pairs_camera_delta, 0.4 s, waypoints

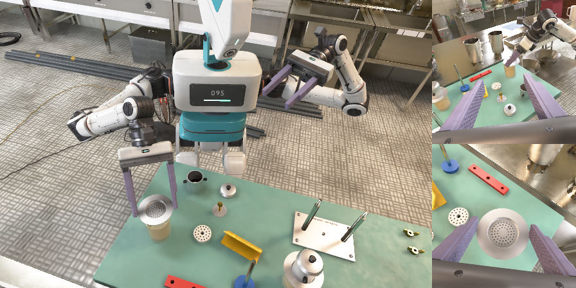R -158 165 668, 14 99 10, -96 15 -22, 91. L 173 -132 721, -71 66 -24, -67 -55 49, 70. Base. Camera 699, 5 -72 -69

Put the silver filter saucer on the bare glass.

R: position x=+3 y=+21 z=-2 rotation rx=-0.4 ry=+0.0 rz=-0.1 grip=-14 | L: position x=+0 y=+0 z=+0 rotation rx=+0.0 ry=-0.2 rz=+0.4 | base forward=+0 left=+0 turn_left=+0.0
